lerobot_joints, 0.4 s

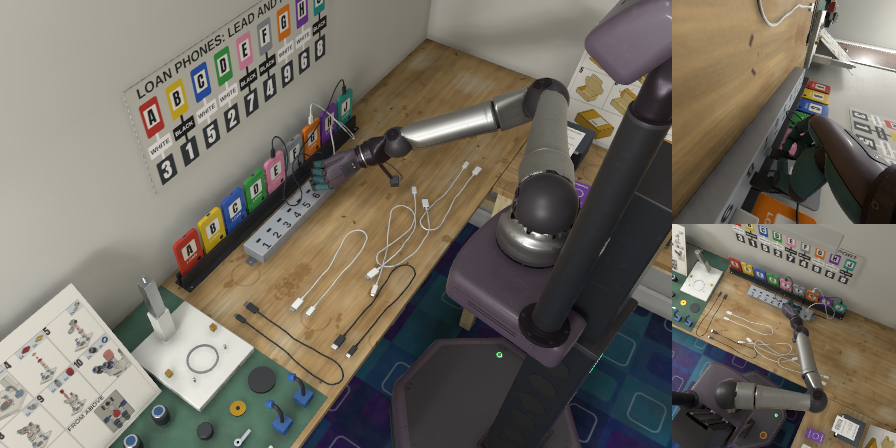R joints 60 94 66 99 -23 8 -152, 628 45 61, 86 13 -49, -17 98 -5, 4, tips 17 33 107, 18 59 108, 7 44 65, -10 42 58, -21 41 52. Torso joints 687. Base. Camera -175 811 1168, 45 -47 -76, -72 -69 0
{"j1.pos": 60.4, "j2.pos": 94.3, "j3.pos": 66.1, "j4.pos": 99.0, "j5.pos": -23.4, "j6.pos": 8.0, "j7.pos": -152.3, "grip.pos": 4, "thumb_x.pos": 17.4, "thumb_y.pos": 32.7, "thumb_z.pos": 106.5, "index_x.pos": 18.4, "index_y.pos": 59.5, "index_z.pos": 108.1, "middle_x.pos": 6.7, "middle_y.pos": 44.2, "middle_z.pos": 64.7, "ring_x.pos": -9.8, "ring_y.pos": 42.0, "ring_z.pos": 57.6, "little_x.pos": -21.4, "little_y.pos": 41.2, "little_z.pos": 52.1, "t1.pos": 687.4, "forward.pos": 0.0, "left.pos": 0.0, "turn_left.pos": 0.0}

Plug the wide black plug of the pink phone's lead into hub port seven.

{"j1.pos": 62.4, "j2.pos": 98.4, "j3.pos": 68.1, "j4.pos": 97.6, "j5.pos": -25.3, "j6.pos": 11.1, "j7.pos": -152.2, "grip.pos": 0, "thumb_x.pos": 18.5, "thumb_y.pos": 38.7, "thumb_z.pos": 103.4, "index_x.pos": 19.5, "index_y.pos": 51.6, "index_z.pos": 104.2, "middle_x.pos": 6.7, "middle_y.pos": 45.4, "middle_z.pos": 62.6, "ring_x.pos": -9.8, "ring_y.pos": 43.0, "ring_z.pos": 56.6, "little_x.pos": -21.4, "little_y.pos": 41.2, "little_z.pos": 51.1, "t1.pos": 687.7, "forward.pos": 0.0, "left.pos": 0.0, "turn_left.pos": 0.0}
